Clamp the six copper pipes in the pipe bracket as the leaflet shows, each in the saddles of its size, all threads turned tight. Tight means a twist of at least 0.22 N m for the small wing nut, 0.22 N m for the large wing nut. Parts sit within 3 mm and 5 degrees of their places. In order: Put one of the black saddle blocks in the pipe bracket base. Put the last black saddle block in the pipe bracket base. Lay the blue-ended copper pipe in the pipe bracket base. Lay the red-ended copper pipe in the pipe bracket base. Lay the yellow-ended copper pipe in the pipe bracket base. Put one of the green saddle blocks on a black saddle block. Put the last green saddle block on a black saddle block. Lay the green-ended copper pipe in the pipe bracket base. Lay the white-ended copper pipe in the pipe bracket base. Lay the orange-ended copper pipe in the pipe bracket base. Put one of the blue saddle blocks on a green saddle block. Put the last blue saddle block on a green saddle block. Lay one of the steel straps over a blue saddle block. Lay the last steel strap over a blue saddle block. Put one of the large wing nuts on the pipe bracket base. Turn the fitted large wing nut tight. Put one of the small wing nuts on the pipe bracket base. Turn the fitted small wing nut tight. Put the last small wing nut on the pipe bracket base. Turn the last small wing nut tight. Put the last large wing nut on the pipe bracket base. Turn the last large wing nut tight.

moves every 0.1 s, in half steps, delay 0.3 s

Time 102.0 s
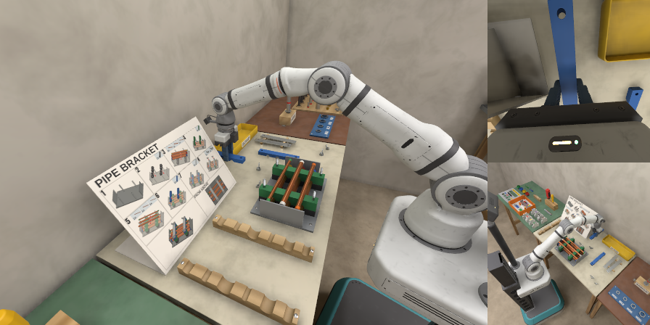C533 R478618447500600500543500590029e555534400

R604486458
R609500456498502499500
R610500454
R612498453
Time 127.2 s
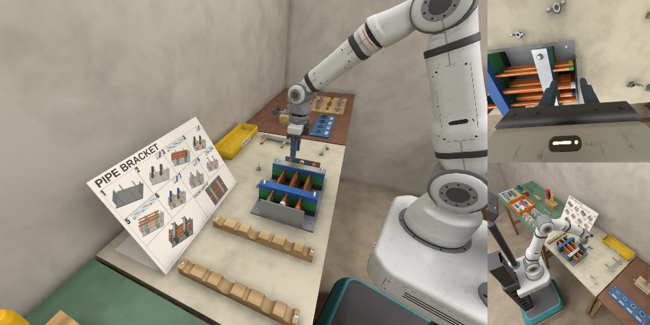C533 R544610438500600500545500589044e598495383

R494500621
R496506621
R494514621501502498500
R493528618
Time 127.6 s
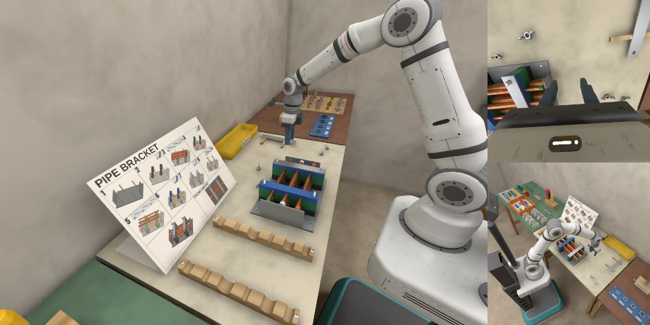C533 R543610462500600499547501588044e593502397

R493540612502504501500
R495554608
R494560604
R495562597502502501500
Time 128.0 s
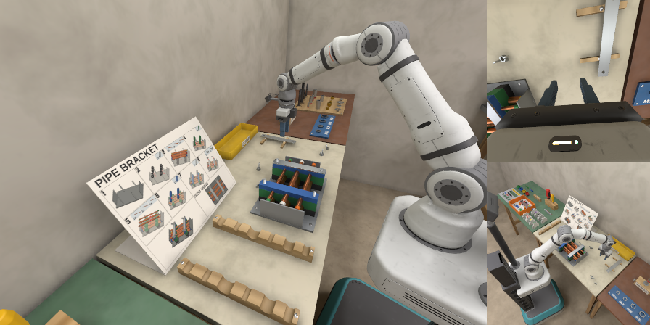C533 R542614486501600499548500588044e589514413

R495558586
R497544566
R498530542
R498512521
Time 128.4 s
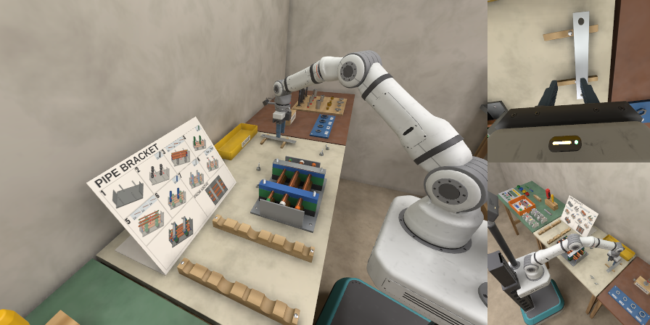C533 R541625506500600500550500587044e585533428

R500504506500502500500
hold
hold
R500498500
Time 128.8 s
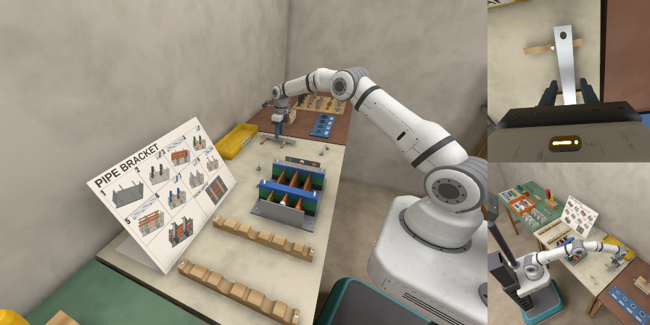C533 R541631514500600500550500587044e584545435

hold
hold
hold
hold
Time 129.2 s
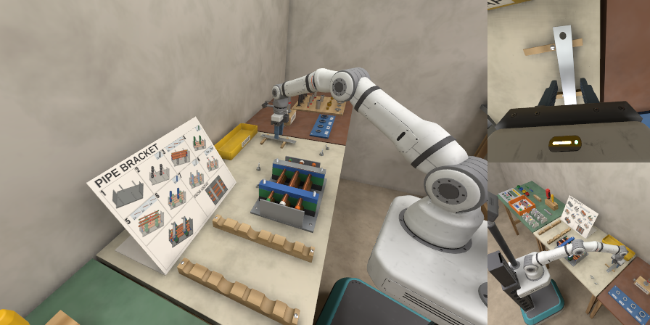C533 R541631514500600500551500586044e584546435

hold
R498508499500498500500
R496516498
R496518498
R498514499
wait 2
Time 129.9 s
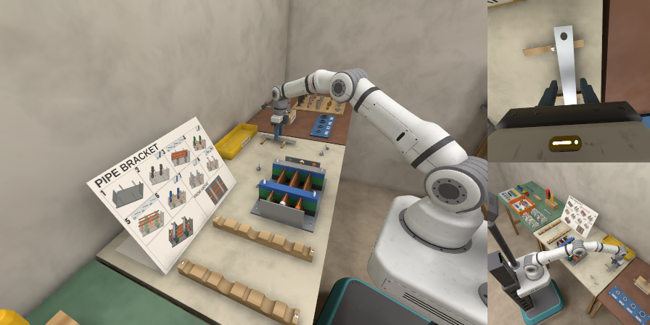C533 R540633513500600500550500587044e583547435

hold
R500500500500500500460
R500500500500500500460
R500500500500500500460
R500500500500500500460
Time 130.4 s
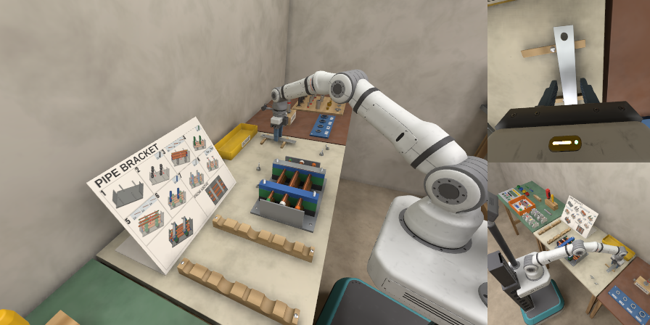C533 R540634513500600500550500587044e583548436

R500498500500500500467
hold
hold
hold
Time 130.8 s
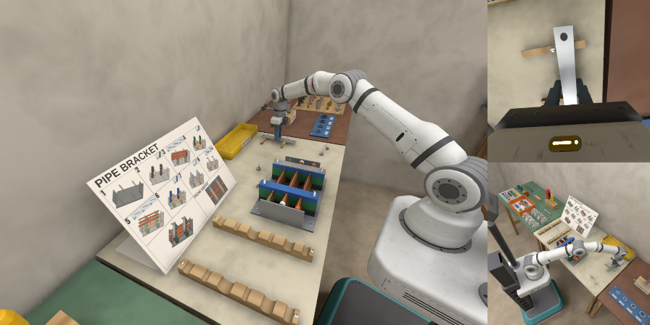C533 R540634513500600500550500587030e583548436

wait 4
R501476498
R501452498
R501418498
R502398496
R501388487
R500396470
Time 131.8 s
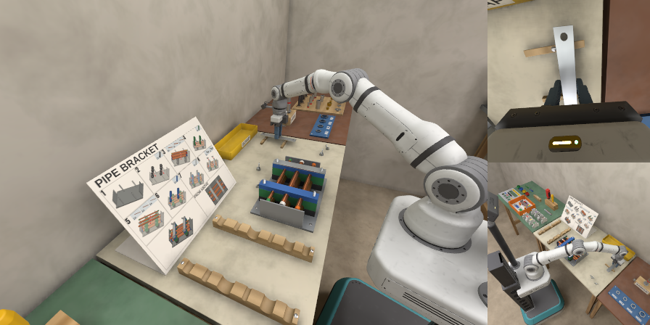C533 R540630513500600500550500587029e583546435

R494434435500498500500
R491472401
R491496380500498500500
R492496378500498500500
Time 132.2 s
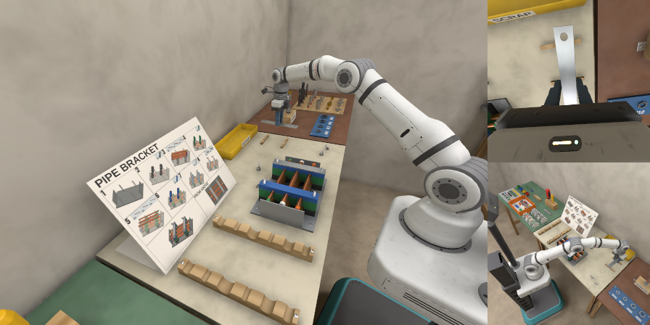C533 R540610511500600500550500587029e585537431

R494498378
R491498380498498499500
R491500380498498499500
R491498380
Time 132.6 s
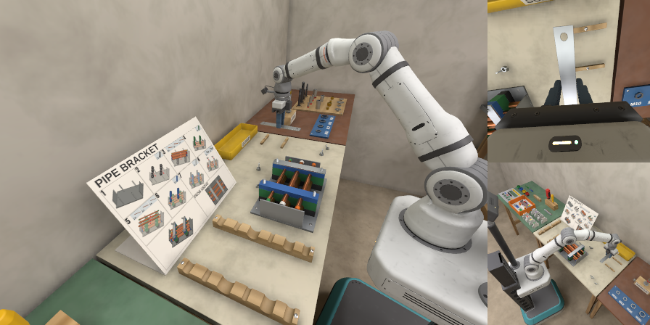C533 R538607490500600501549500587029e587518416

R491498380500498500500
R491498380
R491498380498498499500
R491498380498498499500
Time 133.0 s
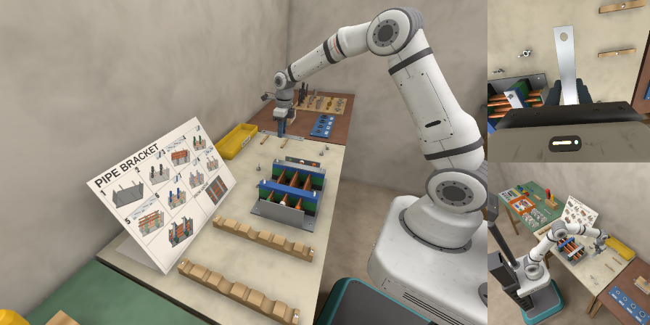C533 R536607466500600500548500588029e589506401

R491498380
R491498380497498501500
R490498381497498501500
R490498381
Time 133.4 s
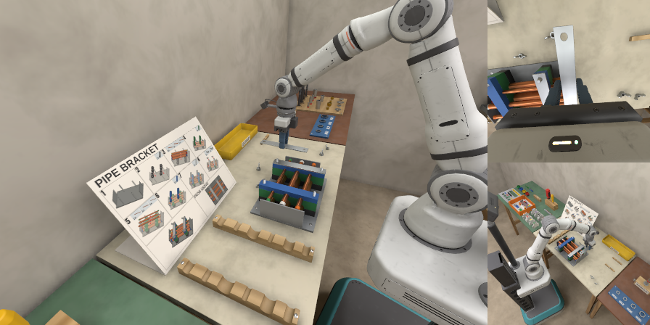C533 R534607442500600500547499588029e592498387

R491500380500498500500
R491500380500496500500
R491498386
R490498397
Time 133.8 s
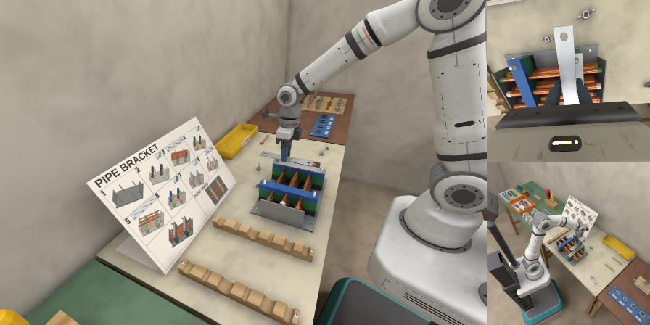C533 R533607418500600500546500589029e596493376

R494506424
R496514453
R497516481
R498510495
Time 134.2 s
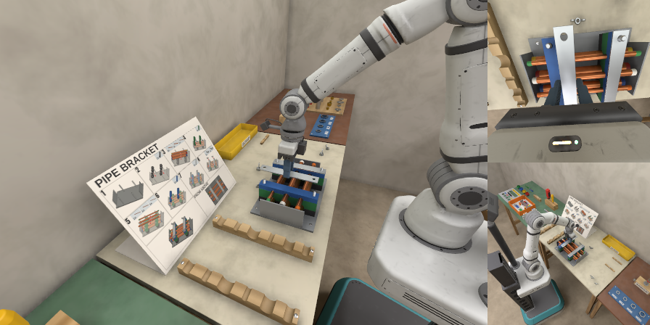C533 R531607395500600501544499590029e599491366

R500504500
hold
hold
R500498500
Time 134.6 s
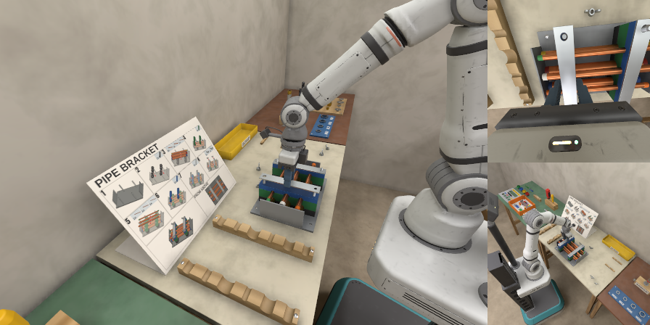C533 R530610389500600500544500590029e598491365

hold
R500500500500498500500
R500506500
R500512500
R500512500
R500512500
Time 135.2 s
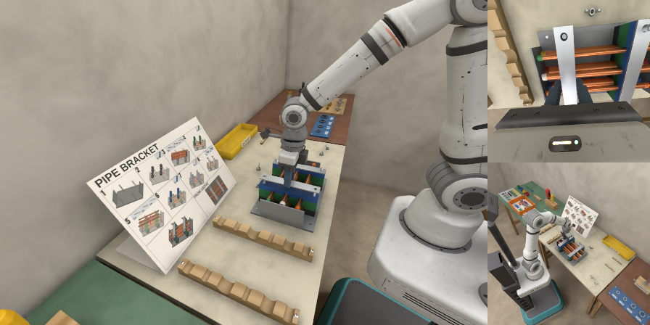C533 R530610389500600500544500590029e598491365

R500514500
R500516500
R499514502
R500510500
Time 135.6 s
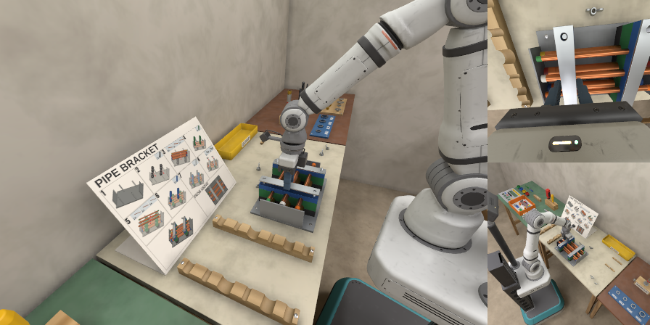C533 R530612389500600500543500590029e596492365

hold
hold
hold
hold
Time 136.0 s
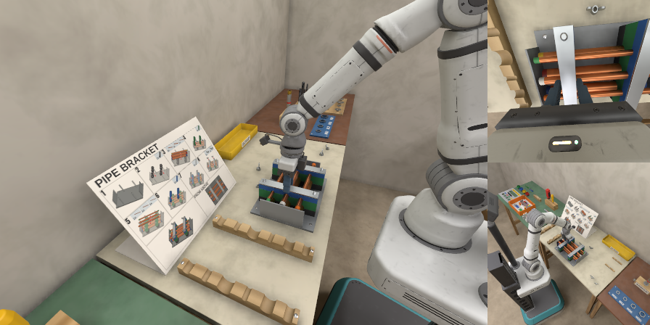C533 R530616389500600500543500590029e594492366

hold
R500500500
hold
hold
R499502502500500500512
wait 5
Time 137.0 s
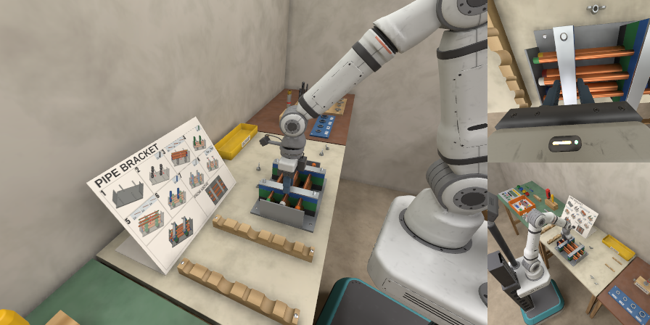C533 R530616389500600500543500590038e594493366

R499480502
R497464512500498500506
R487462542500494500500
R476478574500490500509
R466492599500488500500
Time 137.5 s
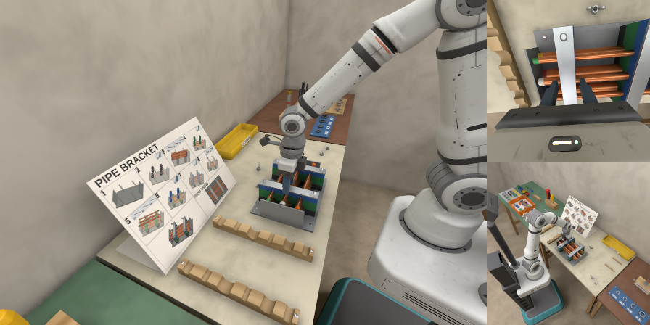C533 R530615389501600500543500590041e594492366

R463498606500488500505
R464498609500488500500
R462500610500488500504
R464510609502486501500
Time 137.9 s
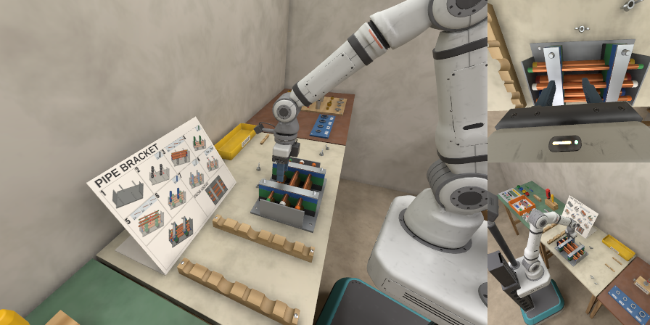C533 R526610402500600500538500593052e593494371

R466522605502486501500
R467542597502488501500
R468556588502488501500
R473568576502490501500
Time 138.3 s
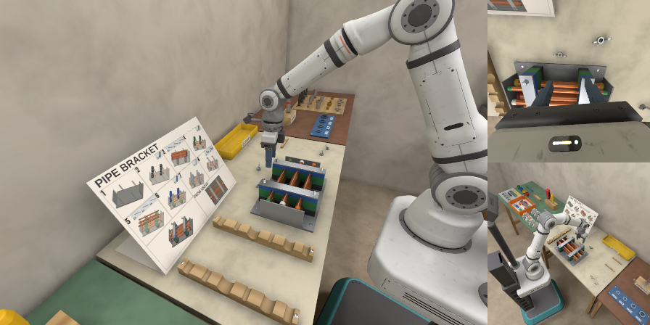C533 R519610423500600499530501596062e584500382

R479568563502492501503
R486556544502494501500
R490536529502496501500
R497516514
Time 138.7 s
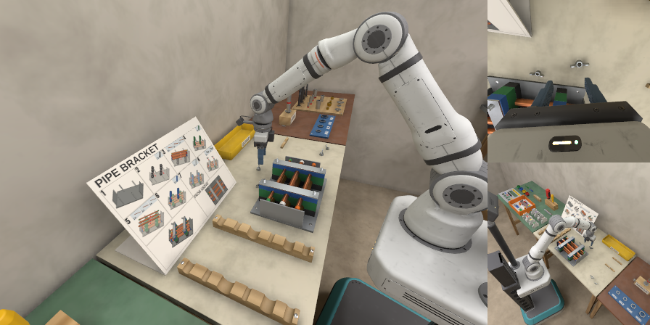C533 R512621441500600500522500598062e575511394

hold
R500500500500500500500
hold
hold
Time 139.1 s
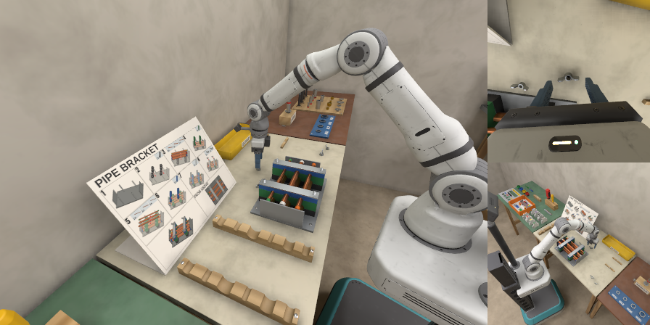C533 R510629448500600500519500598065e571517400

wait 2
R499510497
R498522495
R499530497
R500528500
R500522500
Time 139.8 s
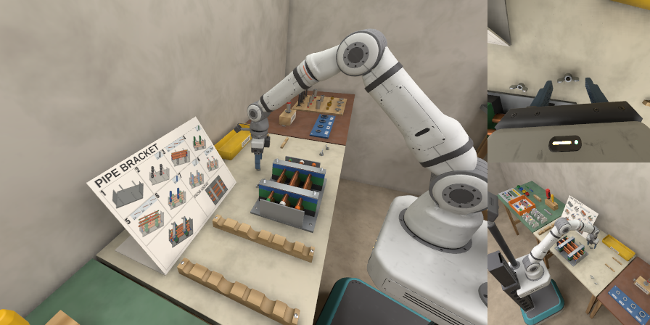C533 R510630448500600500519500598065e570518400

R500516500
hold
hold
hold
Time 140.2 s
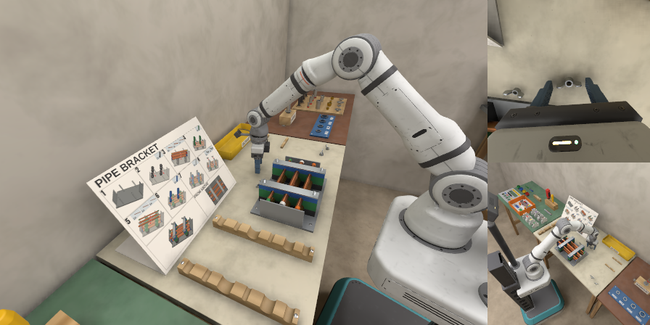C533 R510636448500600500519500598065e568520401

R501500498500500500460
R500500500500500500460
R500500500500500500460
R500500500500500500460
R501500498500500500460
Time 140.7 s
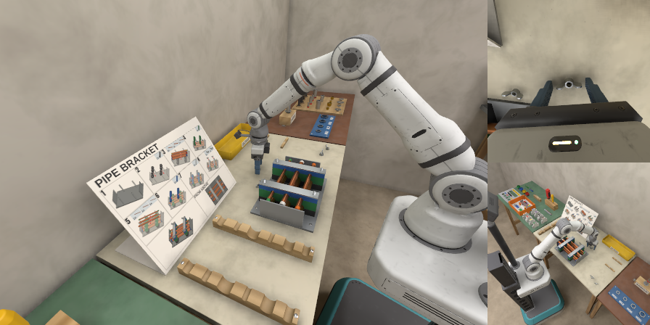C533 R510636448500600500519500598065e568520402

R500498500500500500490
R500498500500500500490
R500500500500500500490
hold
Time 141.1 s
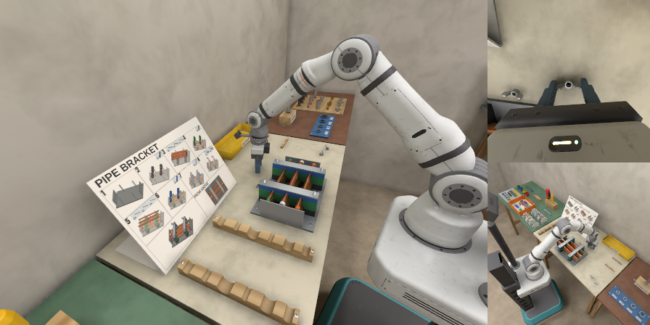C533 R510636448500600500519500598047e568520402

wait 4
R500480500
R503456497500502500500
R512428487500508500500
R526416474500516500500
R539412458500524500500
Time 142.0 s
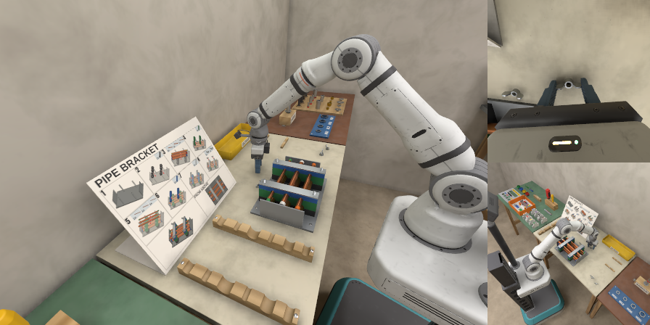C533 R510636448500600500519500598047e568520401

R551416445498528499500
R555426440498530499500
R554440442498530499500
R543462453498526499500
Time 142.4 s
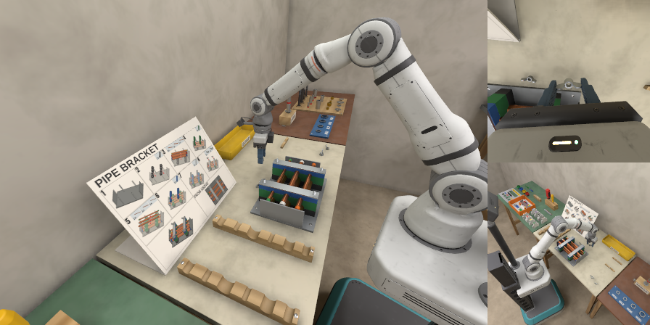C533 R514620443500600500528500596047e576510395

R531482465498518499500
R518496482498510499500
R508500490
R503500497500502500500
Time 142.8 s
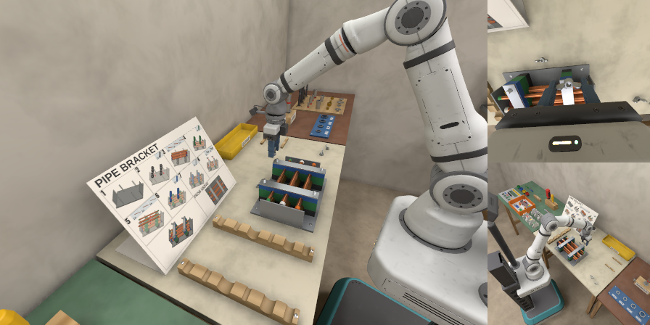C533 R524608432500600500547500588047e588499384

R501500498
hold
hold
R500510500501500498500
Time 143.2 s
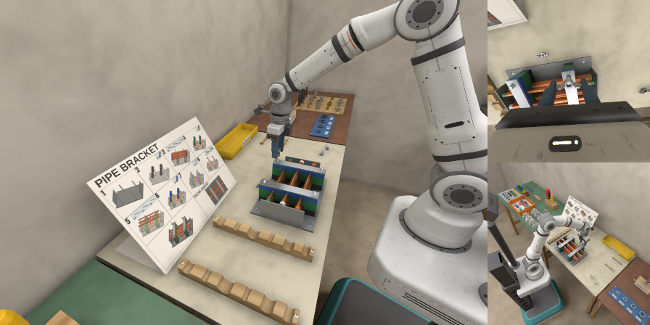C533 R527607429500600499551501586047e590498383

R499520502
R499522502
R499516502
R501510498
R501510498
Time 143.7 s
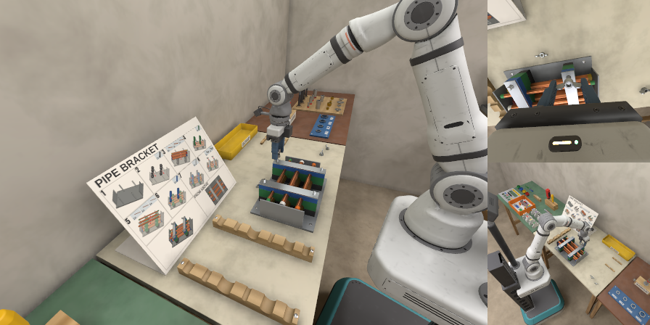C533 R527609429501600500551500586047e589498383

hold
hold
R500500500
hold
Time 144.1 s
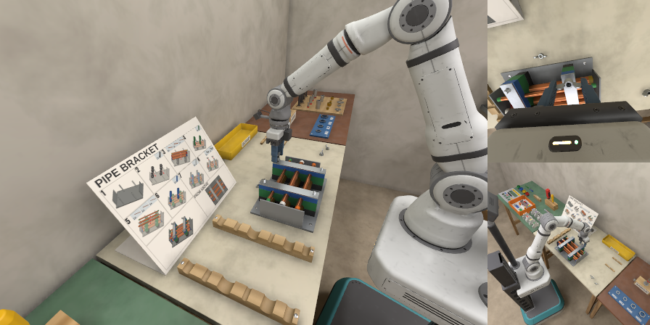C533 R527612429501600500551500586047e588499384

hold
R500500500500500500510
R500500500500500500509
hold
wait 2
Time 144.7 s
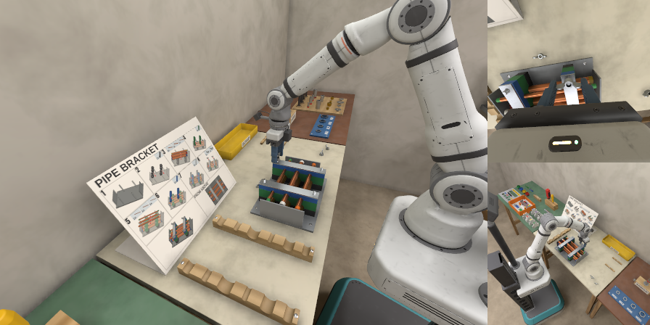C533 R527612429501600500551500586047e587499384

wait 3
R514494493502500501500
R524490488501500503500
R532488502
R524492521
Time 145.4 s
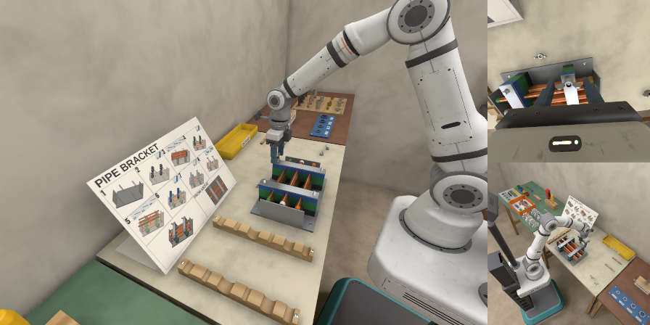C533 R527612429501600500551500586056e587499384

R496498531500496500500
R470500526500492500500
R461500527500490500500
R466500536500490500500
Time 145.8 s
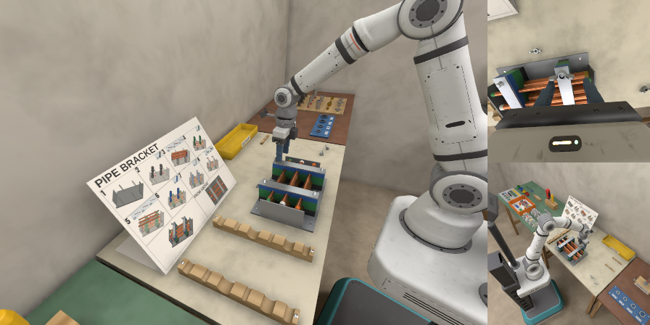C533 R532611431500600500551500586056e591497383

R486500540500490500500
R503500536500490500500
R519500527502490501500
R531500519502490501500
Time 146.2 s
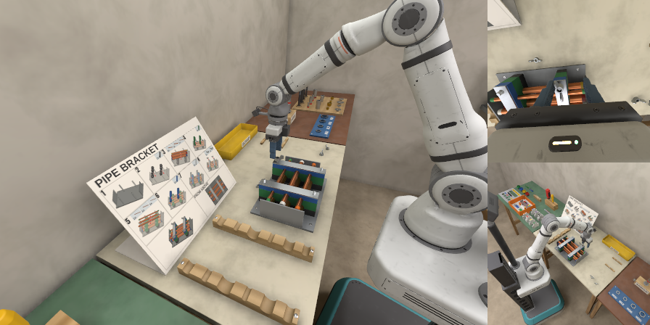C533 R525611437500600500545500589056e587500387

R540498503500490500500
R542498491500490500500
R535500478501490498500
R524500467501490498500
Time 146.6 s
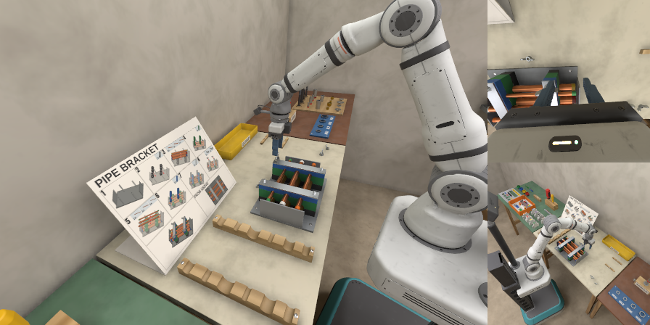C533 R529611441499600500538500592056e588501389

R504500463500490500500
R490500468500490500500
R474500474498488499500
R462500482498488499500
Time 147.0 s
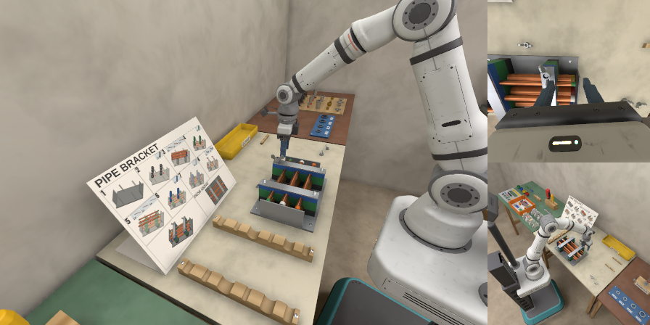C533 R535611437500600500532500595055e592498387

R453500498498490499500
R452500511500490500500
R460500525500490500500
R474500532500490500500
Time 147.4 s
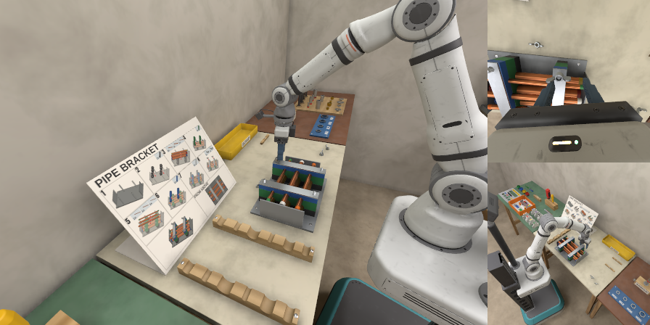C533 R530611433500600500525500597056e590498385

R494500536501492503500
R510500534501490503500
R525500528502490501500
R536500517500490500500
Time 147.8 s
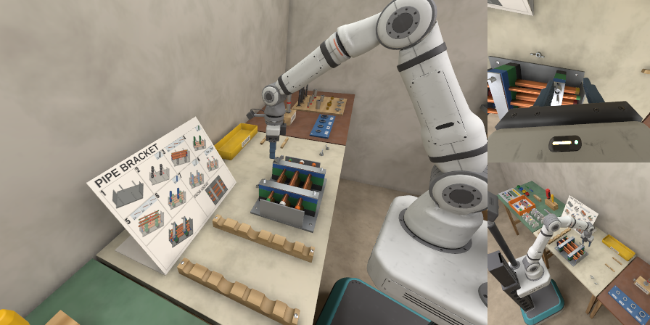C533 R523611437501600500518500598057e585502388

R541500500500490500500
R541500489500490500500
R533500477501490498500
R517500468501490498500
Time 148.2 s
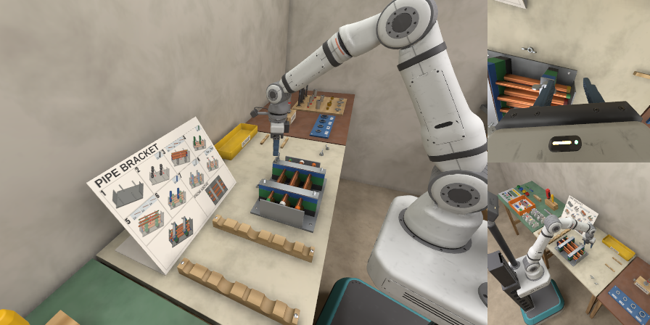C533 R528611442499600500512500599056e587502390

R497500464500488500500
R481500466500490500500
R468500474498490499500
R455500484498490499500
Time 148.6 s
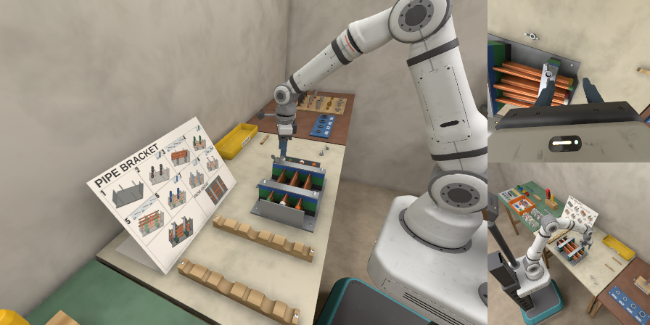C533 R533611438500600501505499600055e590499387

R452500500500490500500
R454500512500490500500
R466500525500490500500
R480500533499490502500
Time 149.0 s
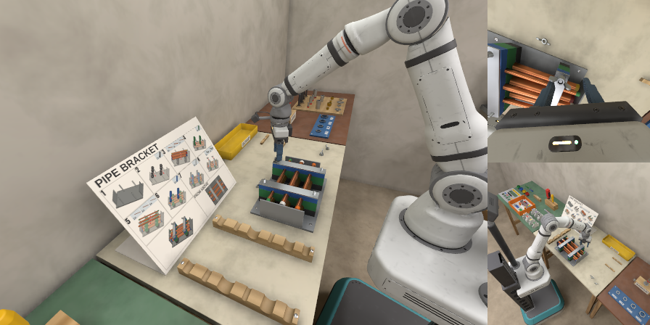C533 R528611433500600500499500600056e588500386

R501500535501490503500
R516500535502490501500
R531500526500490500500
R540500514500490500500
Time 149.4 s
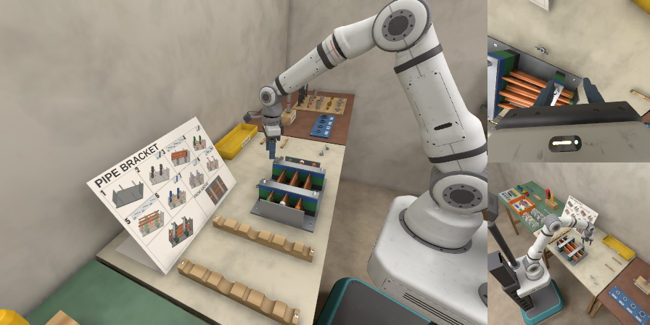C533 R521611438500600499490501600057e583503389

R544500499500490500500
R540500486500490500500
R526500474500490500500
R509500467501490498500
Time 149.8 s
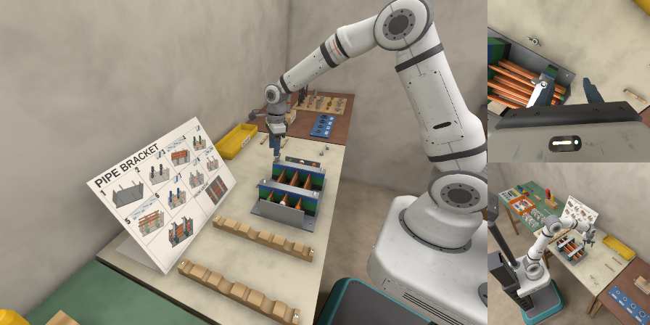C533 R526612442500600500484500599056e585503391

R492500462501490498500
R476500464500490500500
R461500473500488500500
R454500486500490500500
